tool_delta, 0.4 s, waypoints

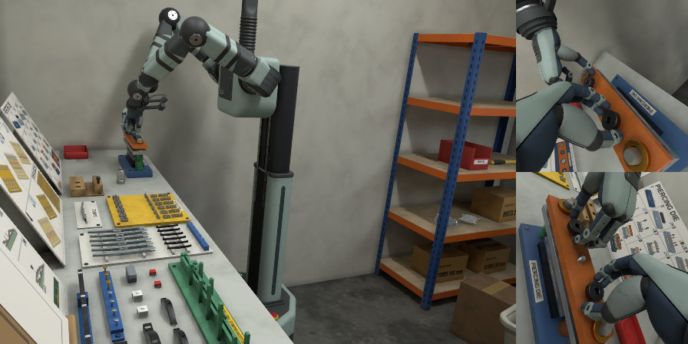R -462 330 1696, 0 100 0, -53 0 -85, 33, tips 12 17 104, 20 62 105, 5 62 105, -9 34 54. L -422 329 1601, -1 100 0, 38 0 -92, 33, tips 13 -16 105, 20 -62 106, 5 -62 105, -8 -34 55. Base. Camera 470, 2 26 97, 100 -8 0

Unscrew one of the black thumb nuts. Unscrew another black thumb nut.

R499502500499500584501t500499500i500500500m500500500r500500501 L500501500500501584501t500500500i500500500m500500500r500500500 B500500500
